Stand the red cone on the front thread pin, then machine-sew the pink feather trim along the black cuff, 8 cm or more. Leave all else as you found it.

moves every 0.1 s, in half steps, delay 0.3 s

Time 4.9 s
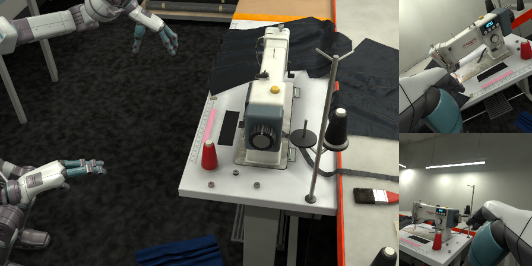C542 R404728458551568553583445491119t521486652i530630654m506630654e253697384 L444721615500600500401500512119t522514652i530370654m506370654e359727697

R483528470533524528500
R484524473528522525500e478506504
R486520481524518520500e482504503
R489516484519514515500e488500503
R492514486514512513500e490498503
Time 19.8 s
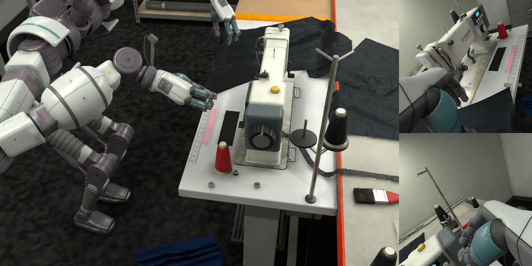C542 R494702514573557538546500411006t522544653i530569655m506571655e349695455 L510737663500600500440500580060t522483653i530402655m506402654e440702782

R495538489500492500500t500489500i500516501m500512500
R492560484500488500500t500488500i500512500m500512500
R490578480500486500500t500488500i500510499m500511500
R490588478500484500500t500488500i500510499m500511500
R489592477502484499500t500489500i500511499m500511500
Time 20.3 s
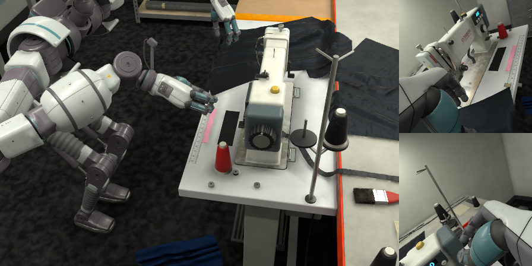C542 R494704513572557539548500412014t522541653i530576656m506575655e346696455 L510737663500600500440500580060t522483653i530402655m506402654e440702782

R489592477502484499500t500489500i500511500m500511500
R490588480500486500500t500488500i500511500m500512500
R496584487500488500500t500488500i500511500m500511500
R502576495500492500500
R505566502
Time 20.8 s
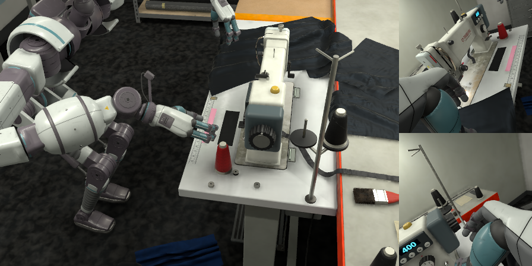C542 R491725509566557548559500419049t522523653i530593655m506593655e334699456 L510737663500600500440500580060t522483653i530402655m506402654e440702782

R504550505
R504534503
R503516501
R501506502
hold
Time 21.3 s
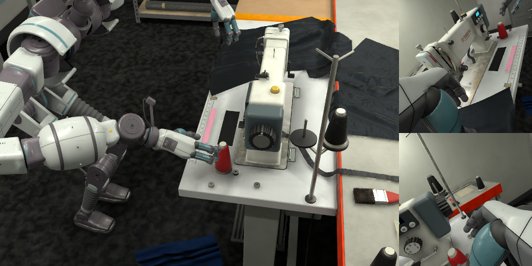C542 R491746507562557553565500424075t521510653i530606655m506605655e334702456 L510737663500600500440500580060t522483653i530402655m506402654e440702782

hold
hold
R504504503
R510510506
R518520514
R526528521e539508494
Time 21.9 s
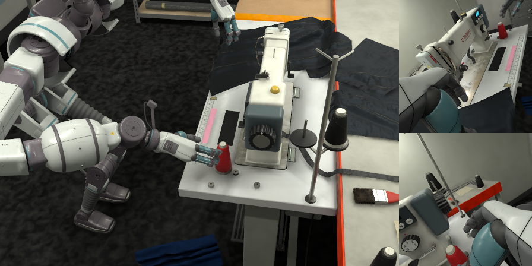C542 R491748507562558553565500424075t521510653i530606655m506605655e335702456 L510737663500600500440500580060t522483653i530402655m506402654e440702782

R529534524
R532534525
R529536524
R527530525
R519524517
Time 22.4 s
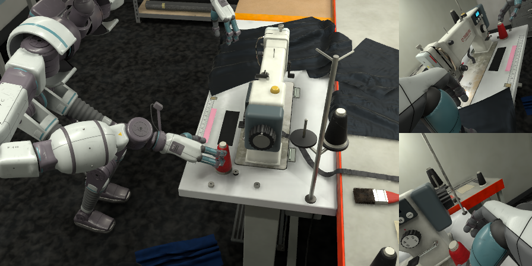C542 R496753511563557553565500424075t521510653i530606655m506605655e343704455 L510737663500600500440500580060t522483653i530402655m506402654e440702782

R513516509
R506508504
R501502502
hold
hold
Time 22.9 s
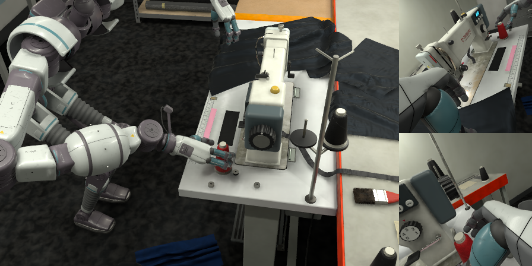C542 R502760516562557553565500424075t521510653i530606655m506605655e352708455 L510737663500600500440500580060t522483653i530402655m506402654e440702782

Rt500504500i500498500m500498500
Rt500507500i500495500m500495500
hold
Rt500505500i500495500m500495500
Rt500504500i500495500m500495500
Ri500495500m500494500
Rt500503500i500495500m500494500
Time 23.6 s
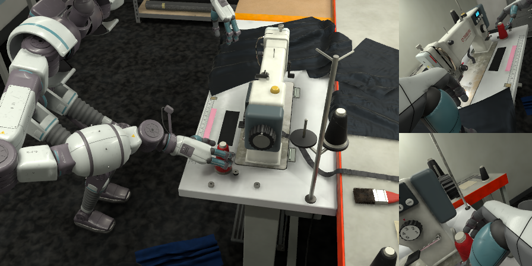C542 R502761516563557553565500424066t522516653i530602655m506601655e352709455 L510737663500600500440500580060t522483653i530402655m506402654e440702782

Rt500503500i500495500m500494500
Rt500504500i500495500m500494500
Rt500504500i500495500m500494500
Rt500504500i500495500m500494500
Rt500504500i500495500m500494500
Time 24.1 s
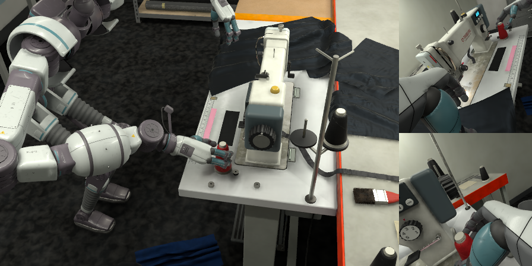C542 R502761516563557553565500424053t522520653i530595655m506594655e352709455 L510737663500600500440500580060t522483653i530402655m506402654e440702782

Rt500504500i500495500m500494500
Rt500505500i500495500m500494499
Rt499500500i500495500m500499499
Ri500495500
Rt500502499i500499500m500498499
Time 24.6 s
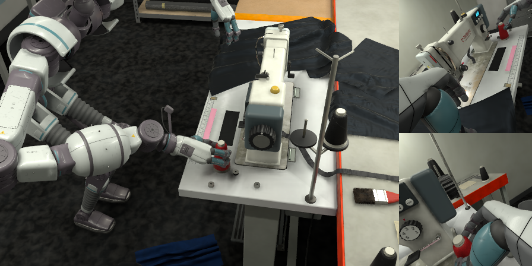C542 R502761516563557553565500424041t522525653i530587655m506586655e352709455 L510737663500600500440500580060t522483653i530402655m506402654e440702782

Rt501511498i500496499m500495499
Rt501519496i500491497m500493498
Rt502524495i500487496m500492498
hold
hold
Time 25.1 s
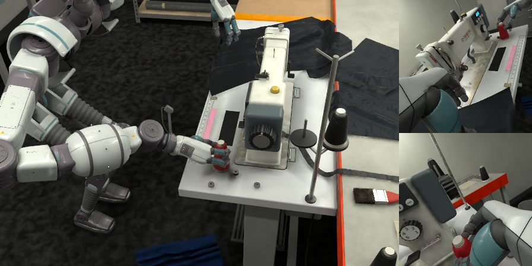C542 R502761516563557553565500424038t522525653i530583655m506584654e352709455 L510737663500600500440500580060t522483653i530402655m506402654e440702782

R500492500m501492497
R500482500
R498464501
R498448501
R497436499
R497432499500502500500
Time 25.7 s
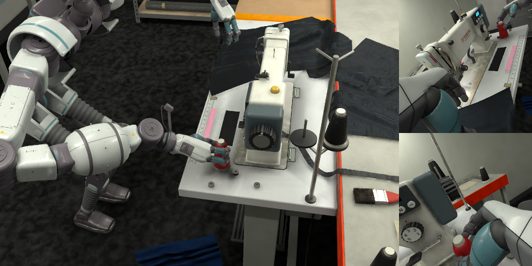C542 R502758516562557553565500424035t522527653i530582654m506583655e352708455 L510737663500600500440500580060t522483653i530402655m506402654e440702782

R495422498500506500500e493474499
R494410496500512500500
R495400494500514500500
R495400494500516500500
R494400492500516500500
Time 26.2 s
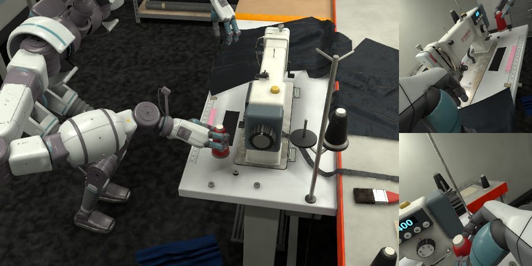C542 R501741516564557551562500422035t522527653i530582654m506583655e350704455 L510737663500600500440500580060t522483653i530402655m506402654e440702782

R495400494500518500500
R495398494500518500500e522474500
R495398494500518500500e524470499
R497398493498516501500e529470500
R503402492498518501500e543472502
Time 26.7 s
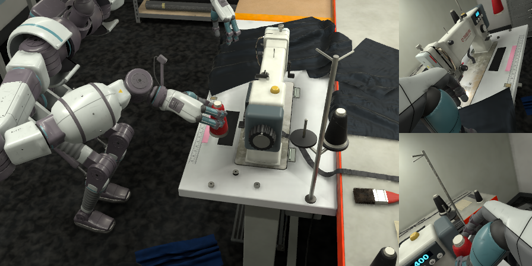C542 R500717514570557542551500414035t522527653i530582654m506583655e351699455 L510737663500600500440500580060t522483653i530402655m506402654e440702782

R521404488500522500500e563470503
R541414485500524500500e582468509
R565434482500526500500e597466513
R583456478497526499500
R595478476499524498500
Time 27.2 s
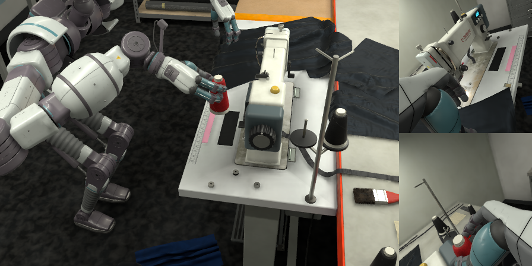C542 R501691511576557530536500407035t522527653i530582654m506583655e360691455 L510737663500600500440500580060t522483653i530402655m506402654e440702782

R600494477499522498500e604488528
R602504477500522500500e601488531
R602504477499522498500e596488534
R601506478499518498500e590492535
R598508477497514499500e582496536
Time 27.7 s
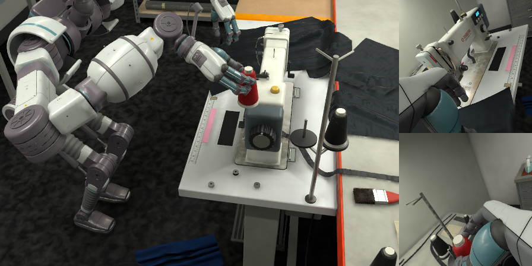C542 R524681504581558512515501401035t522527653i530582654m506583655e385685460 L510737663500600500440500580060t522483653i530402655m506402654e440702782

R590512479499510498500e572498534
R584516480499508498500e559502530
R579518480e551506527
R574516482e545508525
R556514487e534506519
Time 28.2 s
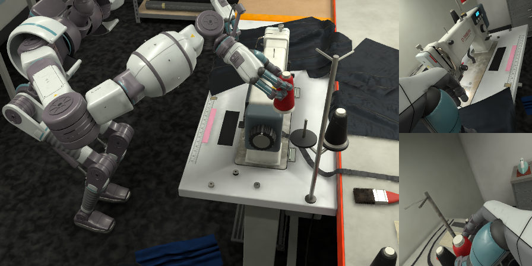C542 R548683498581558502502501400035t522527653i530582654m506583655e407683469 L510737663500600500440500580060t522483653i530402655m506402654e440702782

R536510492
R515504495
hold
hold
hold
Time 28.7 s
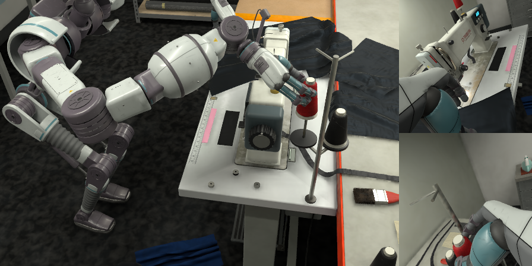C542 R562686495582558501501500400035t522527653i530582654m506583655e417683474 L511737663500600500440500580060t522483653i530402655m506402654e440702782

R501504502
R501508502
R498516501
R496526502
R496540502
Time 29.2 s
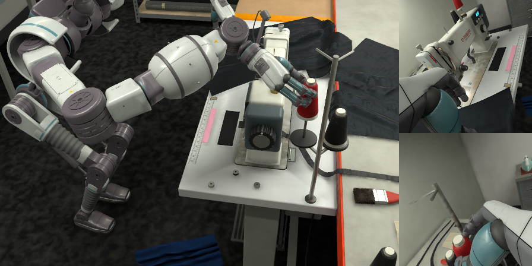C542 R562687495582558501501500400035t522527653i530582654m506583655e418684474 L510737663500600500440500580060t522483653i530402655m506402654e440702782

R500548500e496518495
R499552498e496518495
R500550500e496518495
R500546500e496520495
R500534500e499514498
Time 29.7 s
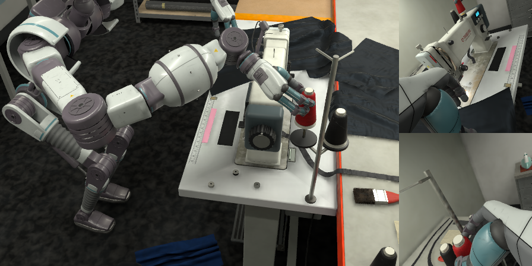C542 R562694495582558501500500400035t522527653i530582654m506583655e417688474 L510737663500600500440500580060t522483653i530402655m506402654e440702782

R500528500e496510497
R500524500
R501518502
R499512503
hold
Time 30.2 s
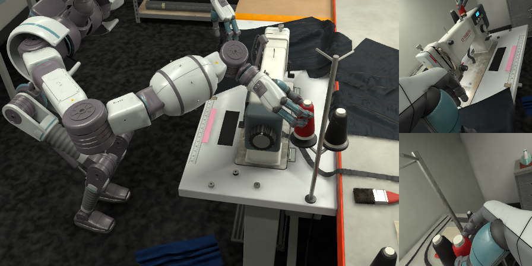C542 R562705495582557500500500400035t522527653i530582654m506583655e416692473 L510737663500600500440500580060t522483653i530402655m506402654e440702782

hold
hold
R500498500
Rt502517497i499490498m500493498
Rt501506499i500497499m500498499
Rt500499500i500501500m500501500
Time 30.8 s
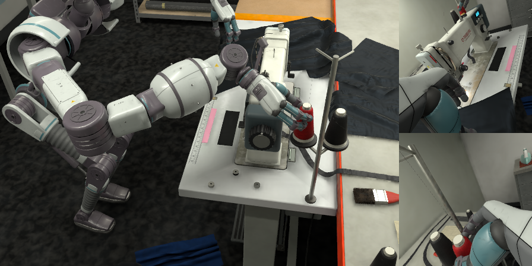C542 R561707495582557500500500400035t522527653i530582654m506583655e416693472 L510737663500600500440500580060t522483653i530402655m506402654e440702782

hold
Rt500499500m500501500
Ri500501500m500501500
Rt500498500i500503500m500503500
Rt500494500i500510500m500508500
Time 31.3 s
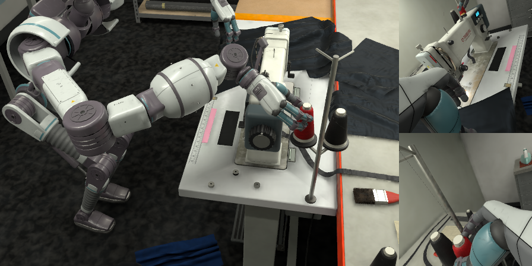C542 R562707495582557500501500400039t522525653i530584655m506585655e416693472 L510737663500600500440500580060t522483653i530402655m506402654e440702782

Rt500491500i500512500m500511500
Rt499490500i500512500m500512500
Ri500508500
Rt500498500m500505500
hold
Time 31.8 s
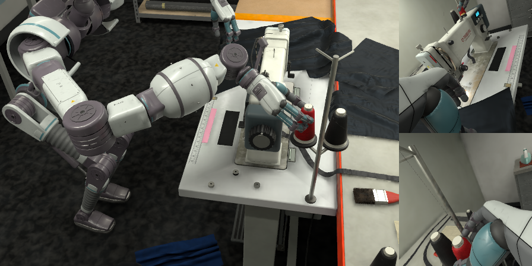C542 R561707495582557500501500400056t522518653i530595655m506594655e416693472 L510737663500600500440500580060t522483653i530402655m506402654e440702782

Rt500501500
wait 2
R491494500
R478486500
R460470499
R444460498e458482478
R435454498e453480476
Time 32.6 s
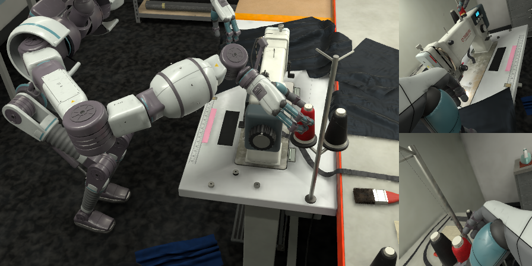C542 R561707495582557500501500400065t521515653i530600655m506601655e416693472 L510737663500600500440500580060t522483653i530402655m506402654e440702782

R435456498e454482478
R451468499e463490482
R469478500e478490491
hold
hold
